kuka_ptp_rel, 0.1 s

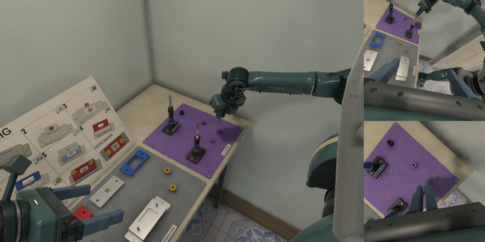R joints 30 84 -38 104 -113 73 -124, 429 -508 108, 26 -20 -95, -58 -81 1, 8. L joints 62 29 -44 92 -68 88 -29, 445 31 282, -27 -79 -55, -94 11 31, 110. Torso joints 399. Base. Camera 196 122 693, 40 -61 -69, -84 -54 0

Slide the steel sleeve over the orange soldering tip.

R: PTP_REL {A1 2.13, A2 -1.41, A3 1.12, A4 1.66, A5 -0.10, A6 4.03, A7 0.84}
R: GRIP(0.4)
